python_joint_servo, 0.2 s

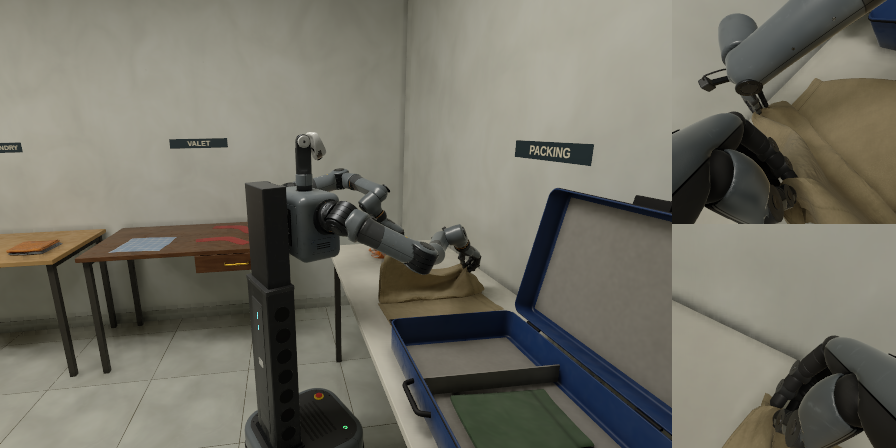R joints 40 55 -46 92 43 -52 71, 702 -241 120, 11 35 -93, 95 -31 -1, 0, tips 16 45 120, 25 60 125, 6 61 124, -13 56 121. L joints 95 34 -76 114 -118 76 -106, 391 -129 225, 2 4 -100, -87 49 0, 0, tips 17 -45 121, 25 -59 125, 6 -58 124, -13 -51 121. Torso joints 669. Base. Camera -606 -1299 723, 51 83 -25, 85 -53 -2
right.servo_j([0.698, 0.967, -0.804, 1.604, 0.743, -0.903, 1.247])
right.gripper.move(0.000)
right.move_thumb(0.016, 0.045, 0.120)
right.move_index(0.025, 0.060, 0.125)
right.move_middle(0.006, 0.061, 0.124)
right.move_ring(-0.013, 0.056, 0.121)
left.servo_j([1.656, 0.587, -1.321, 1.983, -2.065, 1.330, -1.844])
left.gripper.move(0.000)
left.move_thumb(0.017, -0.045, 0.121)
left.move_index(0.025, -0.059, 0.125)
left.move_middle(0.006, -0.058, 0.124)
left.move_ring(-0.013, -0.051, 0.121)
torso.move(0.669)
base.move(0.000, 0.000, 0.000)

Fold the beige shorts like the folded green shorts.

right.servo_j([0.693, 0.947, -0.812, 1.584, 0.724, -0.888, 1.251])
right.move_thumb(0.021, 0.071, 0.106)
right.move_index(0.023, 0.039, 0.115)
right.move_middle(0.006, 0.051, 0.120)
left.servo_j([1.635, 0.586, -1.349, 1.991, -2.100, 1.312, -1.828])
left.move_thumb(0.021, -0.071, 0.107)
left.move_index(0.023, -0.037, 0.115)
left.move_middle(0.006, -0.047, 0.119)
left.move_ring(-0.013, -0.052, 0.121)
